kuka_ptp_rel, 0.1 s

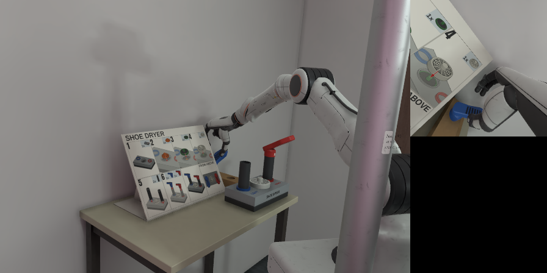R joints -2 54 57 46 29 -90, 950 126 151, 38 -1 -92, 72 63 29, 65, tips 21 23 177, 33 110 178, 9 109 178, -14 57 94, -30 55 84. Torso joints 466. Camera -451 497 481, 96 -22 -19, -22 -97 6

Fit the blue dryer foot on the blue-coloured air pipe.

PTP_REL {A1 -0.07, A2 0.63, A3 0.02, A4 1.24, A5 -0.50, A6 -1.05}
GRIP(64.7)
